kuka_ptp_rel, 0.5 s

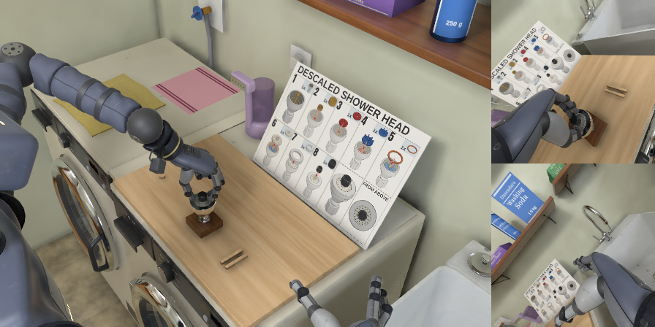R joints 16 23 34 140 63 -82 82, 457 -272 315, 50 86 -10, 86 -51 -7, 96, tips 15 -12 123, 21 106 124, 4 106 125, -13 107 122, -28 104 102. L joints 115 58 -120 124 69 -48 50, 493 184 121, -1 0 -100, -90 43 1, 26, tips 15 -26 125, 24 -68 125, 6 -68 125, -10 -40 66, -22 -40 60. Torso joints 667. Camera 89 -569 930, 44 63 -64, 82 -57 0

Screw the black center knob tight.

R: PTP_REL {A1 0.31, A2 0.21, A3 -0.13, A4 0.08, A5 -0.05, A6 -0.19, A7 0.37}
L: PTP_REL {A1 -6.23, A2 -16.01, A3 8.40, A4 -1.23, A5 -3.27, A6 -39.75, A7 59.71}
L: GRIP(26.6)
SET_torso({t1 -1.5})
